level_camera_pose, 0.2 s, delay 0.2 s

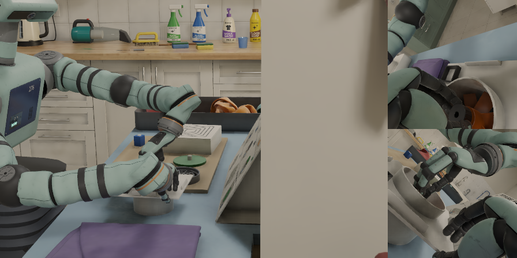R -69 527 1426, 14 87 48, 25 -50 83, 22, tips 12 21 105, 18 56 105, 3 57 105. L -114 517 1515, 0 100 0, 72 0 70, 19, tips 13 -24 104, 18 -55 105, 3 -55 105. Base. Camera 1400, -1 25 97, 100 2 0
R483632606514587548525450583022t500500500i500500500m500500500 L471629629500600500572500570019t500500500i500500500m500500500 B500500500

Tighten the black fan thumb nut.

R483632606514587548525450583021t501501499 L471629629500600500546500589024t500503500i500497500m500497500
